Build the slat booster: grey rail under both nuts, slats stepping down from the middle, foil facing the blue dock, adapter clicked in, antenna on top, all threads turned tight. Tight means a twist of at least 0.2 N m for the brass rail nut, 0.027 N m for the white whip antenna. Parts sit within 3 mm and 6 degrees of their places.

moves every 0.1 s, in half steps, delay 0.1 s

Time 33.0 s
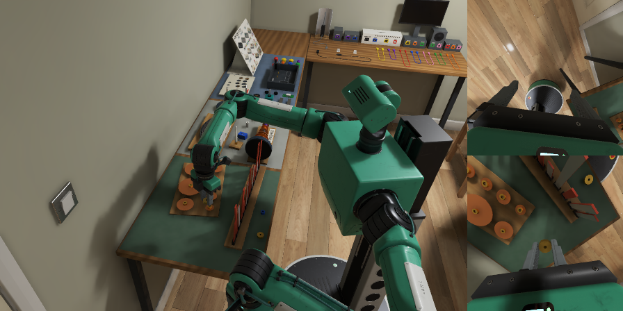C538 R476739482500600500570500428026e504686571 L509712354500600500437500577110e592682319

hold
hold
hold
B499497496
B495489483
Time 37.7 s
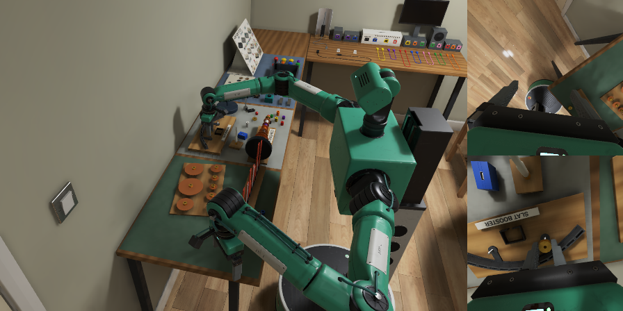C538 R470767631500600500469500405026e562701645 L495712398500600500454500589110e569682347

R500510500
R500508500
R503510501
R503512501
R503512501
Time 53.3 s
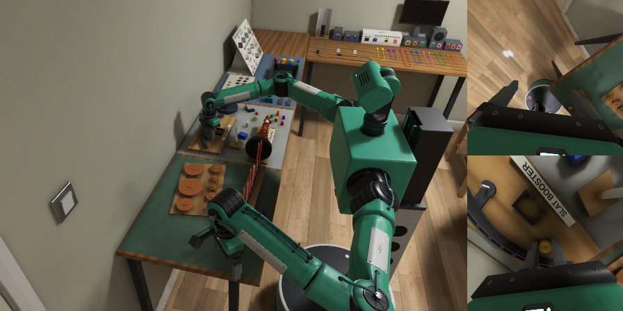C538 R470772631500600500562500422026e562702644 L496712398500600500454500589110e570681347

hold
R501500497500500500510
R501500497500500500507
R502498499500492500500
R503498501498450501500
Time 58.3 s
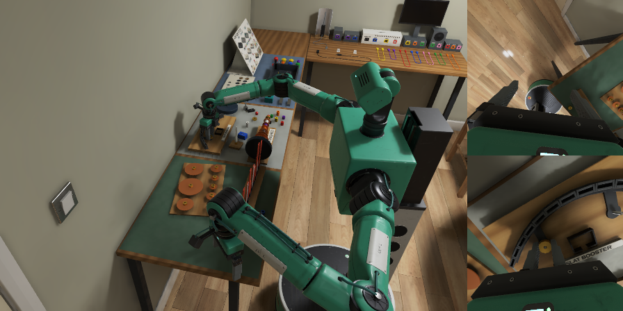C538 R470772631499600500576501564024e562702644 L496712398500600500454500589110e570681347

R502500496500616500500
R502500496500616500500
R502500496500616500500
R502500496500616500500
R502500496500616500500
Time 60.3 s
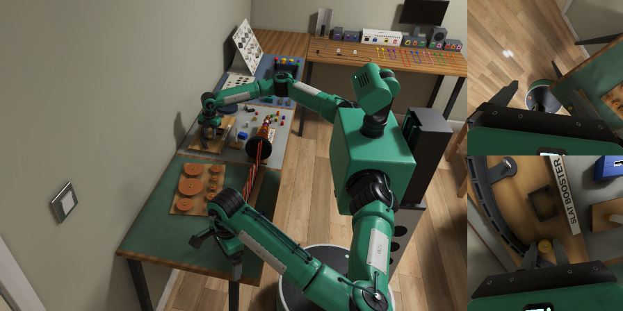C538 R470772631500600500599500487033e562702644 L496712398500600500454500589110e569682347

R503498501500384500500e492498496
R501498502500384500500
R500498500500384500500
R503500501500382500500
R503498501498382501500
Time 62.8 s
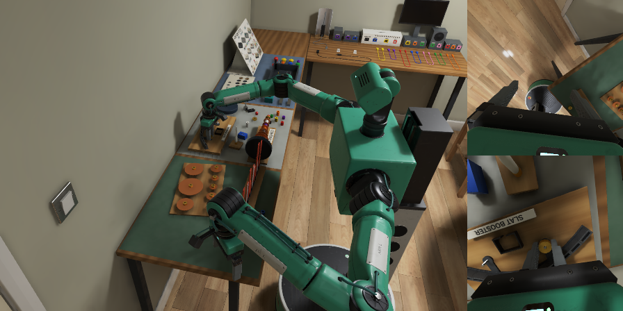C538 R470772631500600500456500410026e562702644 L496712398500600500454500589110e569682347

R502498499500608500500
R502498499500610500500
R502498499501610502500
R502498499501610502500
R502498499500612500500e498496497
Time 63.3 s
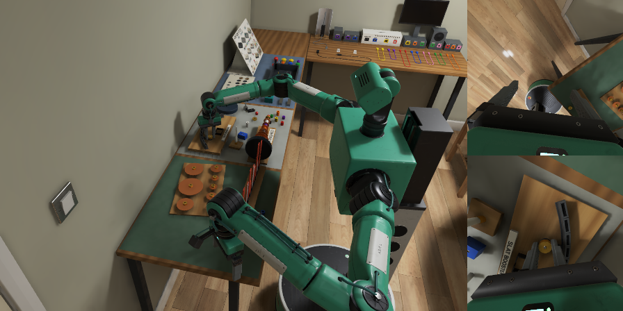C538 R470772631500600500401500488026e562703644 L496712398500600500454500589110e570682347

R502498499500612500500
R502498499500610500500
R502498499501610502500
R503498498501610502500
R503498498500612500500
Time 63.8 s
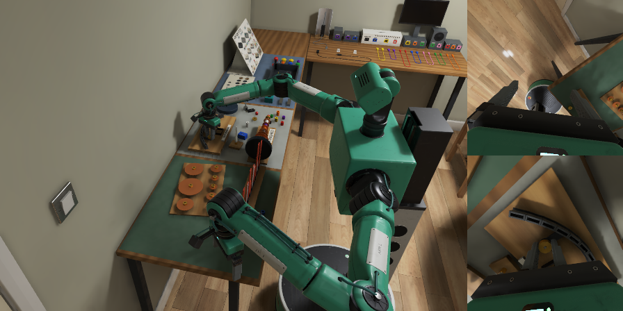C538 R470772631500600500439500579026e562702644 L496712398500600500454500589110e570682347

R503498498500612500500e495498496
R503500498500610500500
R503500498500610500500
R503500498500610500500
R503500498500612500500
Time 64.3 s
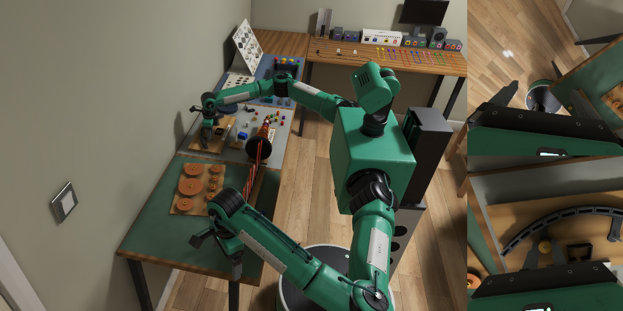C538 R470772631500600500546501589026e562702644 L496712398500600500454500589110e570681347

R503500498500612500500
R503500498500610500500e492496496
R503500498500610500500
R502500496500610500500
R502500496500610500500
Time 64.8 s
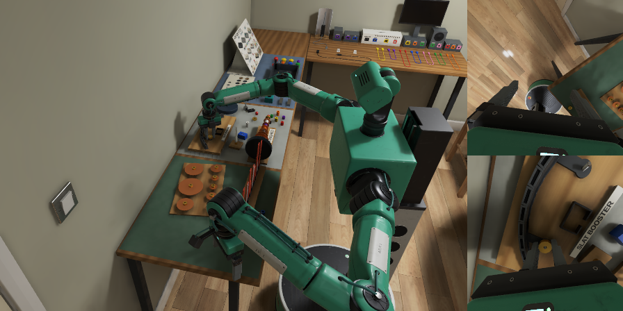C538 R470772631499600500599501515026e562702644 L496712398500600500454500589110e570681347

R502500496500612500500
R502500496500604500500
R502500499500566500500
hold
hold
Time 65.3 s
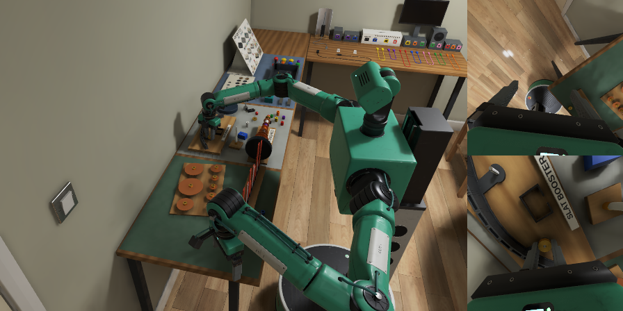C538 R470772631499600500579500439025e562702644 L496712398500600500453500589110e570681347

hold
R504500499500500500510
R504500499500500500509
hold
R503496501500498500500
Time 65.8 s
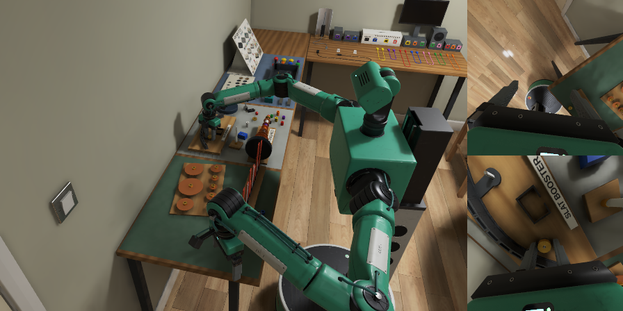C538 R470773631500600500579500438033e562702644 L496712398500600500454500589110e570681347

R501496502500478500500
R501498502500442500500
R502498499500416500500e492496496
R502498499500408500500
R502498499500406500500
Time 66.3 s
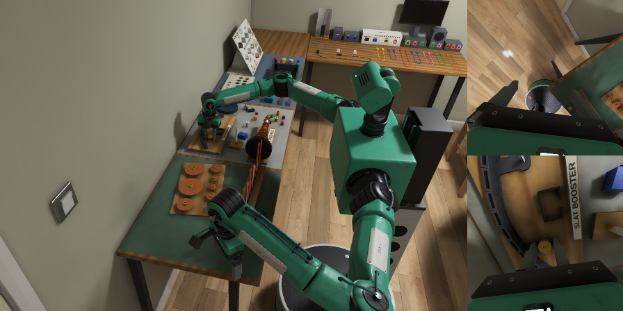C538 R470773631500600500600500497033e562702644 L496712398500600500454500589110e570681347

R503498501500406500500
R503498501500428500500
R501498502500466500500
hold
hold
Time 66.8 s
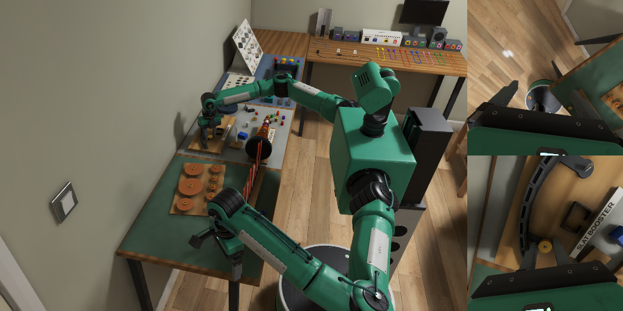C538 R470773631500600500592500538033e562702644 L496712398500600500454500589110e570681347

R502498499500500500467
hold
hold
hold
R502498499498516501500
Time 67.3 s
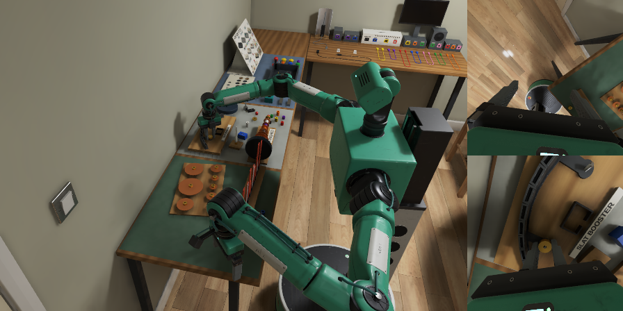C538 R470773631500600500593500537026e561702644 L496712398500600500454500589110e570681347

R502498499499544503500
R502498499501564502500
R503498501500570500500
R503498501500554500500
R501498502500528500500
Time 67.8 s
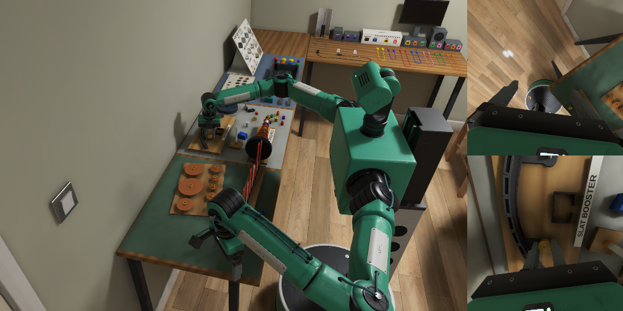C538 R470773630499600500600501490024e562702644 L495712398500600500453500589110e570681347

hold
hold
R503498501
R503498501500502500516
hold
hold
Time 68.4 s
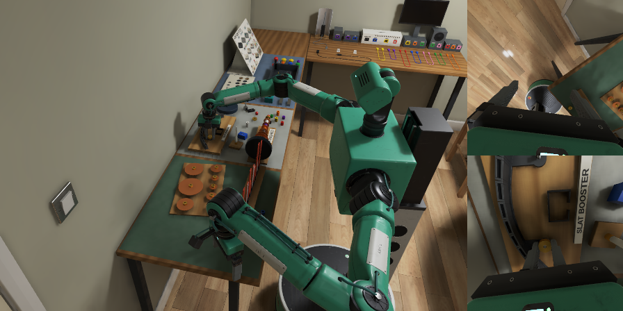C538 R470773631500600500599500487040e562703644 L496712398500600500454500589110e570681347

hold
R503484498500500500500
R504460495500498500500e497480499
R516438477500482500500e507468507
R532426447500456500500
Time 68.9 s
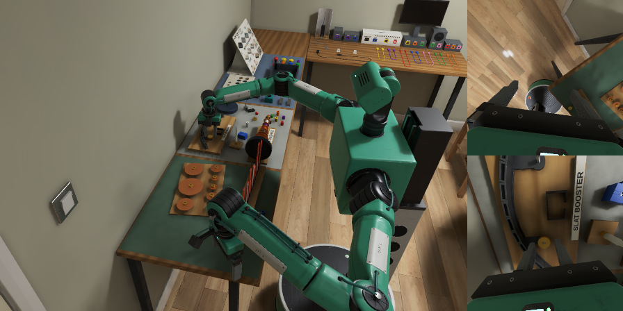C538 R472764627500600500600500497040e563698645 L496712398500600500453500589110e570682347

R547420426500436500500
R552414415498430501500
R553416414498428501506
R552416412500428500500
R551416411501428502500
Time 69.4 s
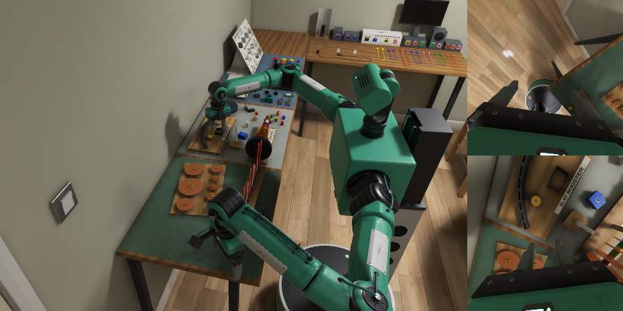C538 R485741604498600500581501558046e569691649 L496712398500600500453500589110e569682347

R553418410500426500500
R553422407500426500500
R553430402500424500500e480468484
R554442397500424500500
R554452390500424500500
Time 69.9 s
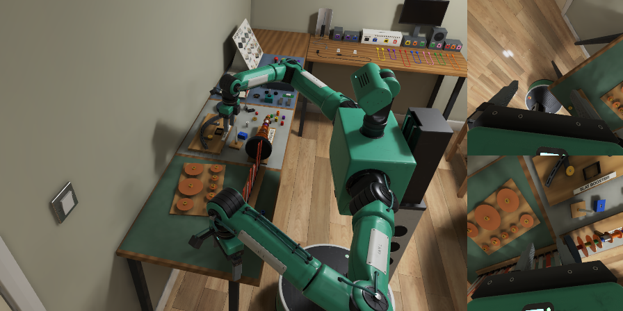C538 R498724581497600500531501595046e565683646 L496712398500600500454500589110e569681347

R551466385501424502500
R548478381501424502500
R549490379502426499500e439482444
R547496380500428500500
R547500380501428502500
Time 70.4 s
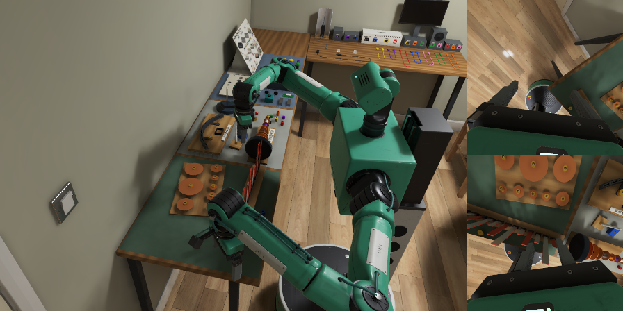C538 R511719548496600499462499593046e551678633 L495712398500600500454500589110e569682347

R544502379501428502500
R542508379501428502500
R537514379501428502500
R534520379501428502500e439502394
R529526377501428502500
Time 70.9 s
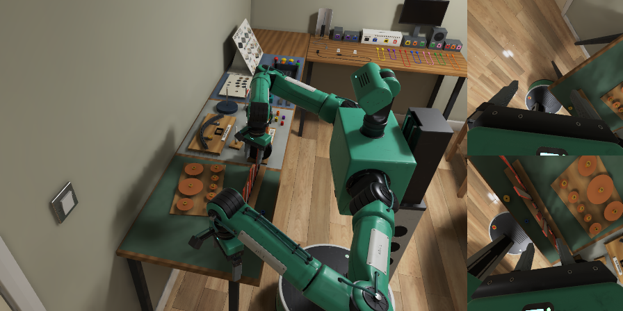C538 R522723511495600499409496542046e532677607 L495712398500600500454500589110e569682347

R524534381503428501500
R521542383503430501500
R516546384501428502500
R515550385501426502500
R511568408501442502500
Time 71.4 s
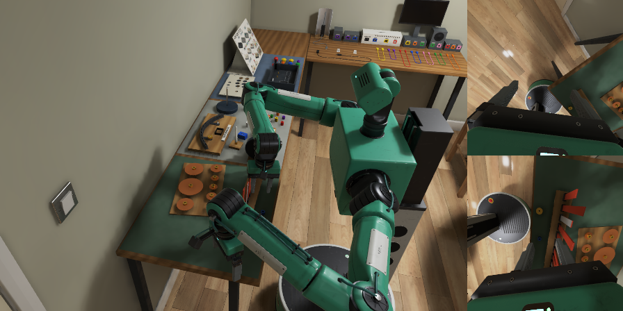C538 R526736479495600499403495475046e522684575 L495712398500600500454500589110e569681347

R507598445499468503500
R503616479498488501500
R501622497
R502606503
R504576502
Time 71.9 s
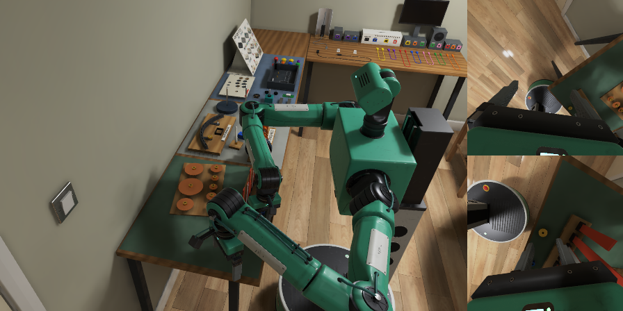C538 R527763474495600498406495466046e520700567 L495712398500600500454500589110e569681347

R503544501
R501516502
hold
hold
hold
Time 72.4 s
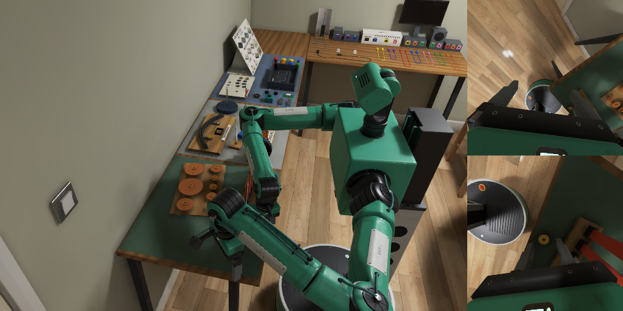C538 R527769474495600498406494467046e520703567 L496712398500600500454500589110e569681347

hold
R502498503
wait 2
R501498502
hold
R501500502
R504518502
R507538503500498500500
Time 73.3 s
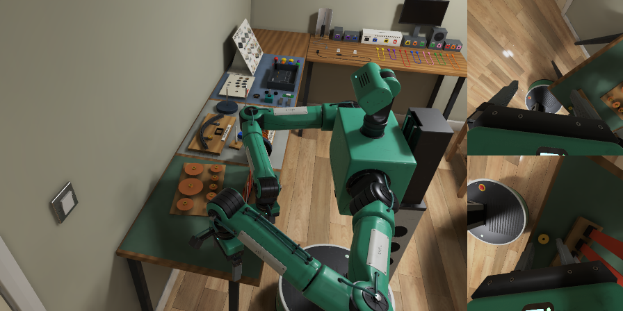C538 R527772474495600498406495467046e520704567 L496712398500600500454500589110e569681347

R504542502
R501536502500500500460
R501522502500500500460
R501506502499500503460
R501498502499500503476
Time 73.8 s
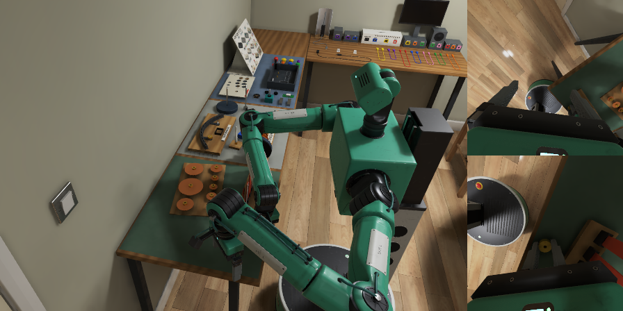C538 R527778474494600498406494466024e521708567 L496712398500600500454500589110e569681347

R503494501500500500500
R501472502
R501444502
R501410502
R504386502
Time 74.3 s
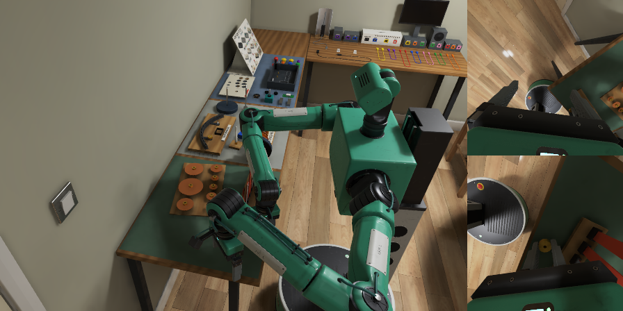C538 R527764474494600498406494466024e520702567 L495712398500600500454500589110e569681347

R503374501
R502374506
R493392533500496500500
R486414565500492500500
R478438597502488499500
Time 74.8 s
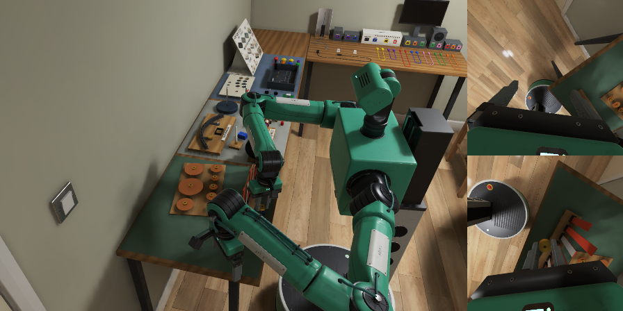C538 R525737481494600498407494463024e521686575 L496712398500600500453500589110e569681347

R473456614502486499500
R472464620502484499500
R471464623503484498500
R473464621503484498500
R471468623502486499500
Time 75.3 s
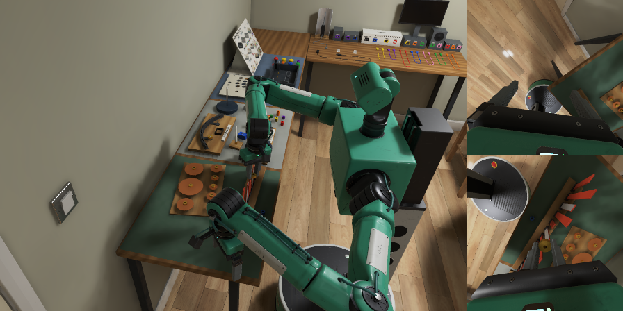C538 R516726516496600498414495449024e530684605 L496712398500600500453500589110e569681347

R471472623502486499500e555496598
R471476625502484499500
R471482625502484499500
R471488625502484499500
R471492625502484499500
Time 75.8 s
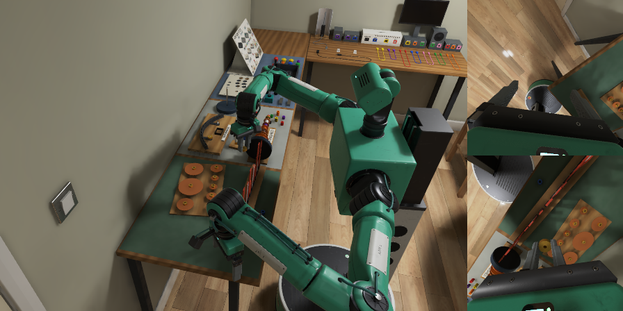C538 R509721546497600498422496438024e547685631 L496712398500600500453500589110e569682347

R471496625502486499500
R469498626502486499500e560510554
R471498625502484499500e557506546
R471498625502484499500e553510539
R471502625502484499500e549512534
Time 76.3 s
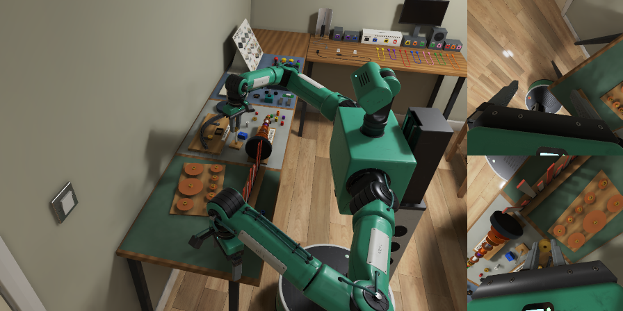C538 R500721581499600499431498427024e564689646 L496712398500600500454500589110e569682347

R469508624502484499500e542508527
R471516623502484499500
R470526621502488499500
R471538618
R471550615501498502500
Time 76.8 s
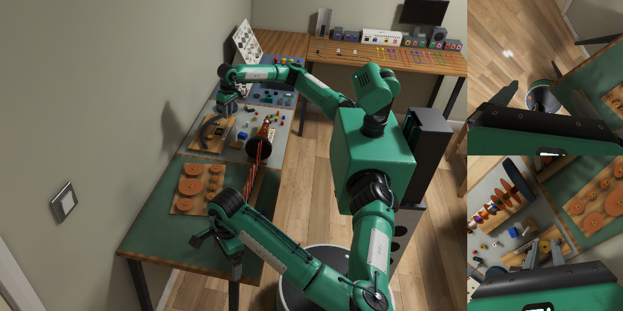C538 R492727614500600499440499420024e575692652 L496712398500600500454500589110e569682347

R474558609501498502500
R473564604
R472568603
R472570603e491512497
R474570601
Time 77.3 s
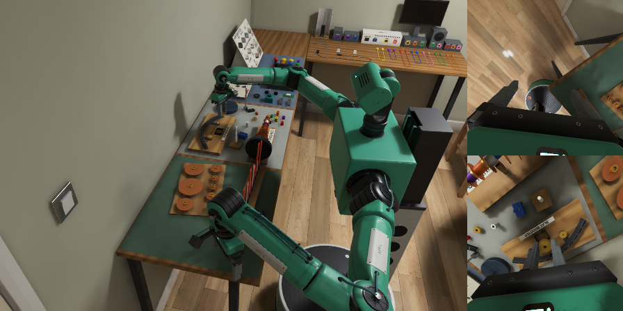C538 R484745644500600499441499419024e577697654 L496712398500600500454500589110e569682347

R473568597
R476566590
R480550571
R485532546
R492514520
